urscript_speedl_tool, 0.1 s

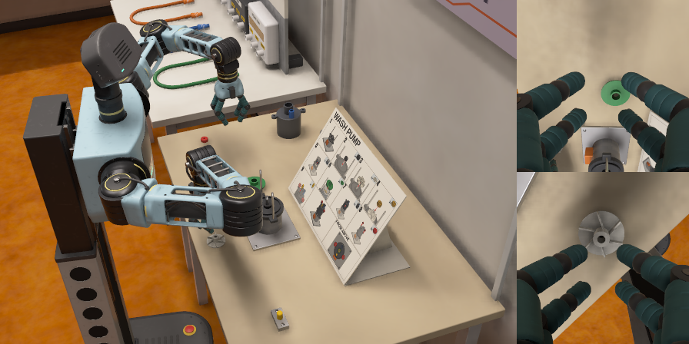R -186 1211 1298, 0 100 0, -53 0 -85, 23, tips 19 -20 130, 19 19 130, -19 19 130, -19 -19 130. L -127 1073 1620, 0 100 0, 95 0 32, 29, tips 19 23 131, 19 -23 131, -19 -23 131, -19 22 131. Base. Camera 1277, -3 62 78, 100 4 0

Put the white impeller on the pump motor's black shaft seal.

speedl(in_tool([-0.009, -0.004, 0.076, 0.01, 0.04, 0.04]), a=5) # right
rq_move(194) # right
set_thumb([0.000, 0.000, 0.000]) # right
set_index([0.000, 0.000, 0.000]) # right
set_middle([0.000, 0.000, 0.000]) # right
set_ring([0.000, 0.000, 0.000]) # right
speedl(in_tool([0.000, 0.000, 0.000, 0.00, 0.00, 0.00]), a=5) # left
rq_move(188) # left
set_thumb([0.000, 0.000, 0.000]) # left
set_index([0.000, 0.000, 0.000]) # left
set_middle([0.000, 0.000, 0.000]) # left
set_ring([0.000, 0.000, 0.000]) # left
set_base([0.000, 0.000, 0.00])
